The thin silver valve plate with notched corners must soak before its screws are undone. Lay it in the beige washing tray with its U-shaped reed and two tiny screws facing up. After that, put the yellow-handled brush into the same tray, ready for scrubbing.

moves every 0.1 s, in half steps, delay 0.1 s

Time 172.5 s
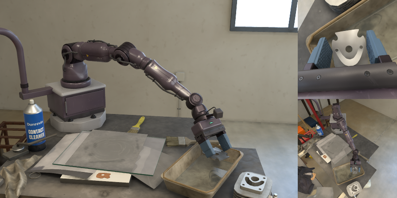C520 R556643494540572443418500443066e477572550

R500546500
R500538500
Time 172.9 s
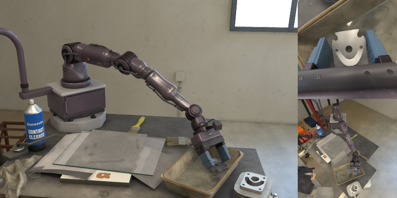C520 R556652494540572443418500443066e478580551

R500512500
hold
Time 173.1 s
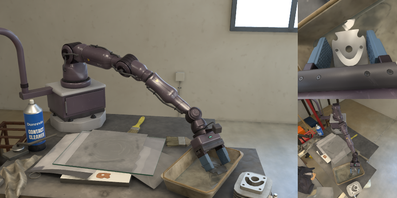C520 R556653494540571442418500443066e478582551

R499500502
hold
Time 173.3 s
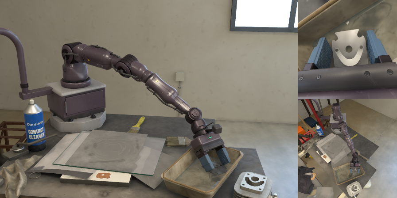C520 R556653494540571442418500443066e478581551

hold
R500500500502500501510
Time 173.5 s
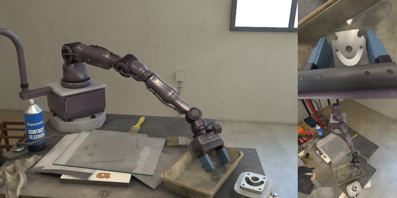C520 R556653494540571443418500443066e478581551

hold
R498500499500500500500
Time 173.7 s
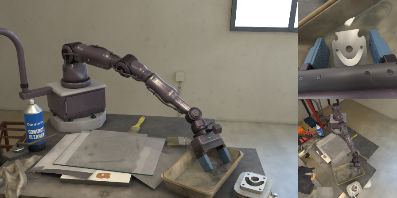C520 R556653494540572443418500443076e478582551

hold
R500496500
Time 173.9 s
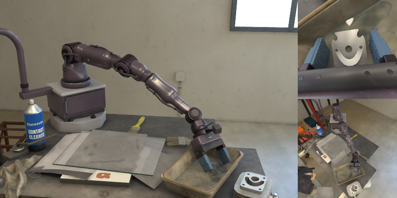C520 R555653494540572443418500443076e478581551

R499476502
R497452505e492450492
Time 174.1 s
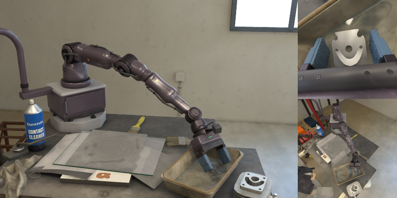C520 R555651494540572443418500443076e478579551

R490434516500502500500e487422493
R478428529500506500500
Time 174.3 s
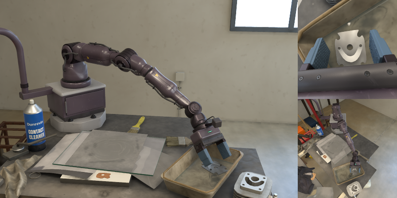C520 R555644495540572443418500443076e476571550

R462432552502512501500
R448444571503520503500
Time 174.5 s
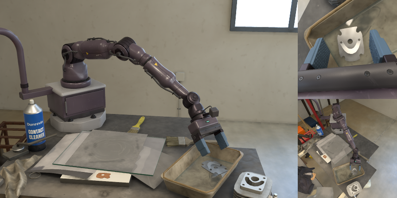C520 R551637500538572441416501447076e475559552

R437462583503524503500
R433480590501526502500
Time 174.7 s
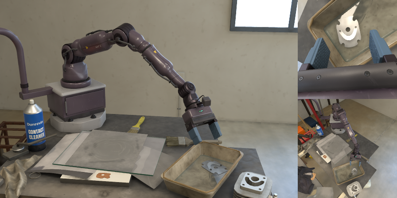C520 R544632509532573439411500454076e474549558

R430494593502526501500e494440546
R430500593504526501500
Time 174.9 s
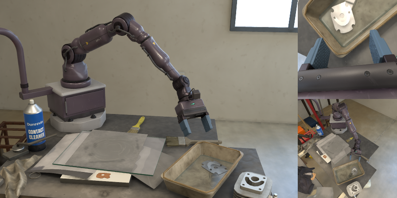C520 R537631519526573437407501462076e474542563

R432502596503526503500
R432502596503526503500
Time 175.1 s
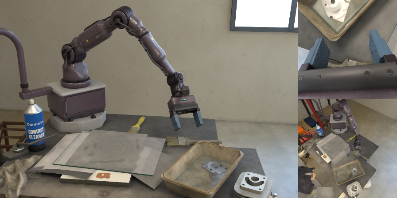C520 R530631529520574436404501471076e473537567

R430504595504526501500
R430504593504526501500
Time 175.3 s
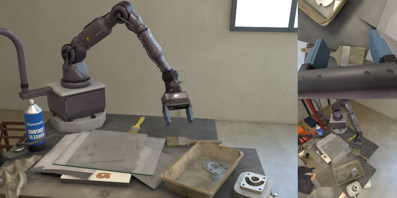C520 R522631539514575435402501480076e472533572

R432502596503524503500
R432502596501524502500
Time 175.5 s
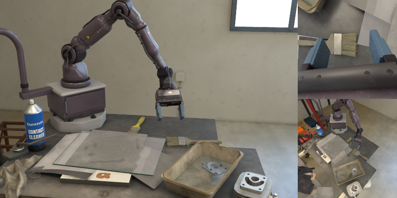C520 R515631549508575435401501488076e472531576

R432506596502526501500
R432510596504526501500e505494530
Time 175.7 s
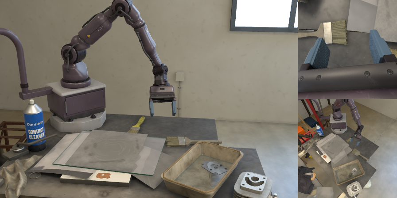C520 R508632559502576435400501497076e472529580

R432514596504526501500e509500529
R432518594504526501500e514506533
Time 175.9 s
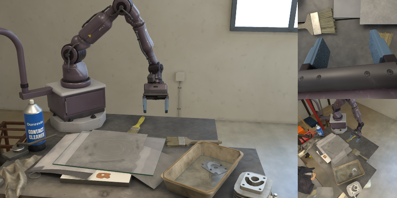C520 R501633569496577436400501507076e473529583

R438522587504524501500e518512534
R444524578502520501500e519516530
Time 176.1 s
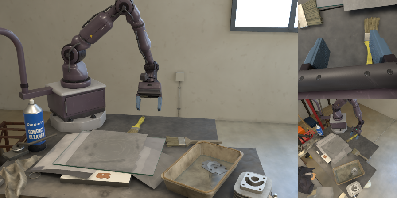C520 R494635578491577437401501515076e474529587

R454524565502516501500
R465522549502514501500
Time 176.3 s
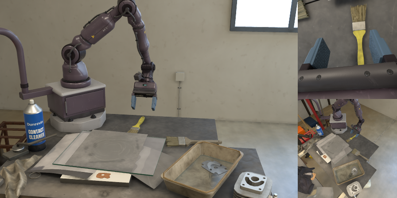C520 R489637585487577438402501521076e476531590

R480514528
hold
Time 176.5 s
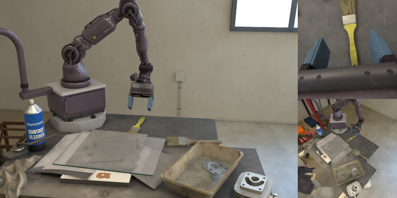C520 R486639589485578439403501525076e478533592

R499500502
hold
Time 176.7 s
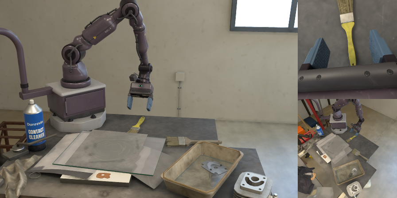C520 R486639589485578439403501525076e478533592

R500504500502500501462
R499520496
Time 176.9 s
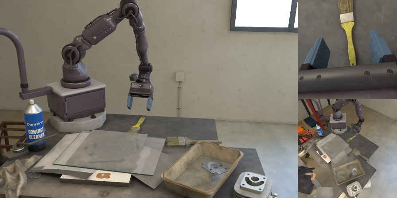C520 R486639589485578439403501525075e478533592

R498538491
R499548489
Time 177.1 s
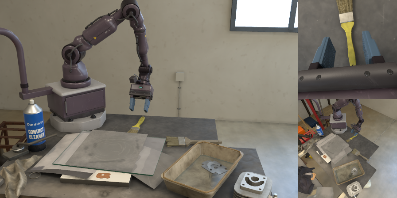C520 R486643588485578440403500525038e480536592

R499546489499502502500
R498540491
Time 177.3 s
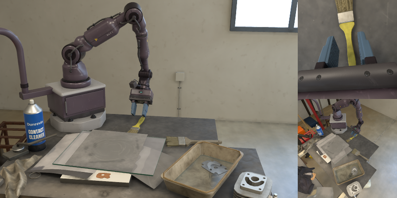C520 R486648587484578439403500525038e483540592

R498532493
R497526495
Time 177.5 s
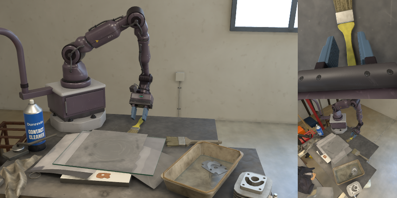C520 R486652586483578439403499526038e485543592

R499518496
R501510498
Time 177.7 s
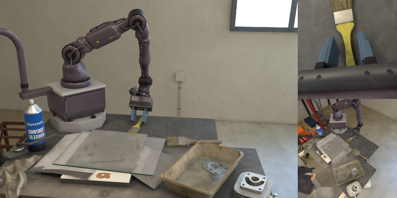C520 R485654586484578439403499526038e486545592

hold
hold
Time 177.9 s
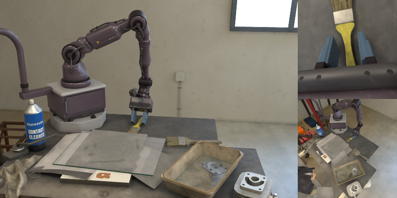C520 R486655586484578439403500526038e486546592

hold
R500500500500500500462
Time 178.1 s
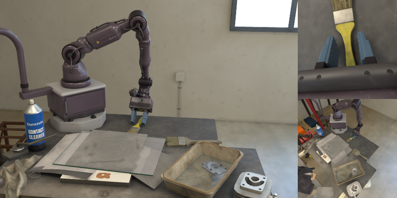C520 R486655586484578439403500526038e486546592

hold
hold
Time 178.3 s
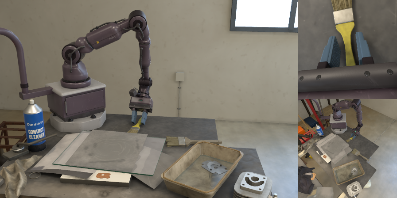C520 R486655586484578439403500526013e486546592

hold
hold
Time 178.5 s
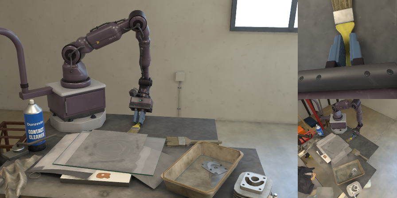C520 R486655586484578439403500526012e486546592

hold
R500490500
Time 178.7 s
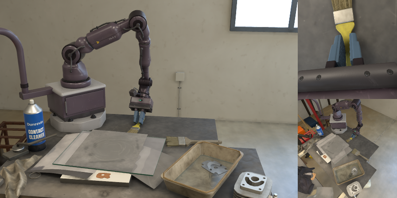C520 R486655586484578439403500526012e486546592

R501472498
R503454495
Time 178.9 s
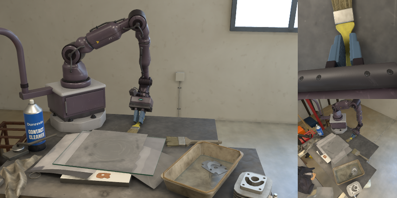C520 R486652585484578440403500525012e484543592

R505440489501500498500
R510430476
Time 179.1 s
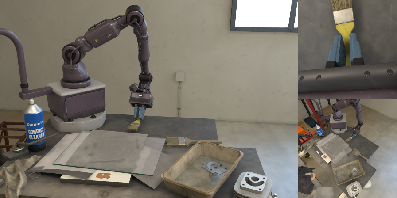C520 R486646584484578440403500525012e481537590

R521426458501498498500
R531436438501498496500
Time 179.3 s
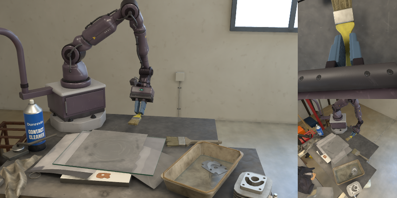C520 R488638580485579440403501525012e475530588

R537450423
R542468412501500496500
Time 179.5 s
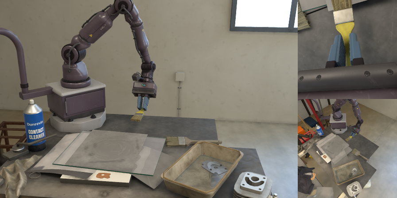C520 R492632572486579440403502524012e470526584

R543484406501500496500
R546494404501498496500
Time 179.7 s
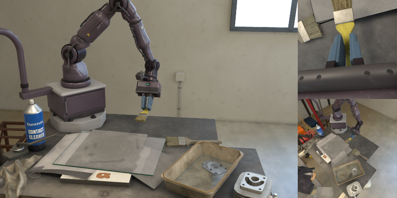C520 R497630562487580441403503525012e468526579

R546498404501498496500
R546500404501498496500
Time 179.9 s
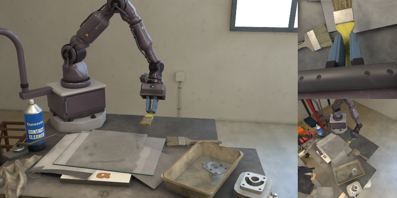C520 R502630552489580441403504524012e468527575

R546500404501498496500
R546500404499498496500e500526452
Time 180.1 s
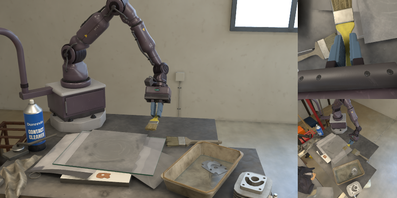C520 R506630541490581442403505523012e468529571

R545500406500498494500
R545502406
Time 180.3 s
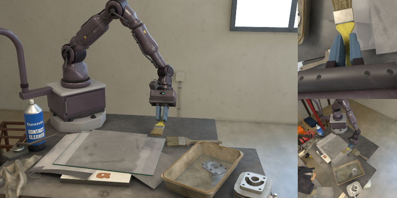C520 R511630531492581442403507523012e468532565

R548502405501500496500
R548502405501498496500
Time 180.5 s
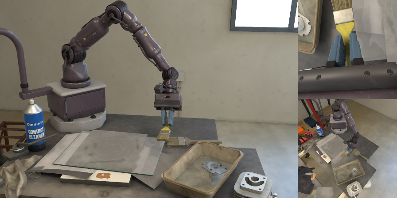C520 R516630521492581442403507523012e469537561

R547502407502498494500
R547506407502498494500
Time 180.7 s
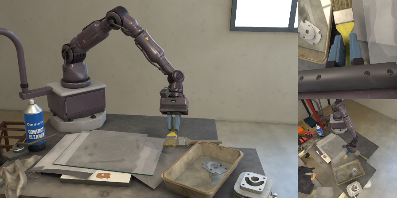C520 R521630511494582443403509522012e469542557

R547508407501498496500
R546508413501498496500
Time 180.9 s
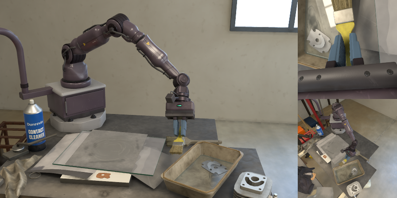C520 R526631500495582443403510522012e470549552

R541508422501498496500
R536510435501498496500
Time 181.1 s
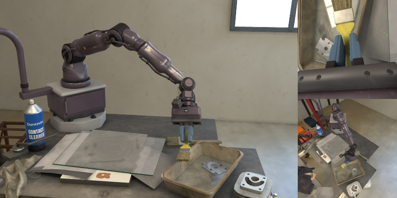C520 R530631492497583444403511521012e472557549

R529510445
R520508464
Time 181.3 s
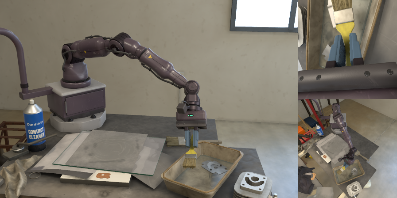C520 R533632485497583444403511521012e473565548

R510506484501500498500
hold
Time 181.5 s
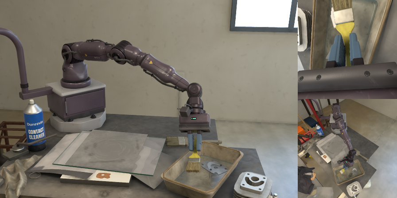C520 R534633483498583444403512521012e474569548

hold
hold
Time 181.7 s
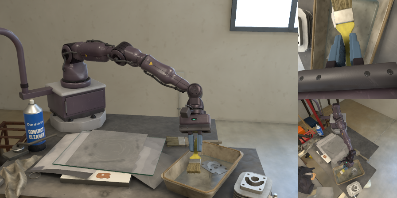C520 R534633483498583444403512521012e474569548

hold
R501522502498500499500
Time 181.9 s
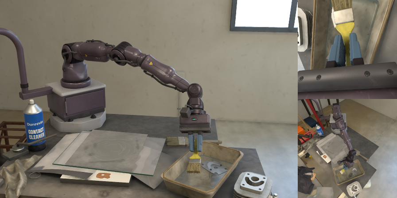C520 R534633483498583444403512521012e474569548

R501546504
R501558504
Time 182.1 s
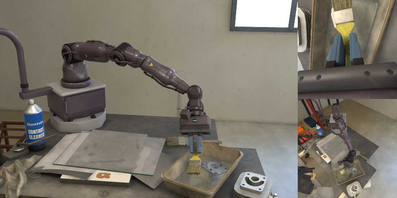C520 R534638484498582443403512521012e475572548

R501554502
R502548501
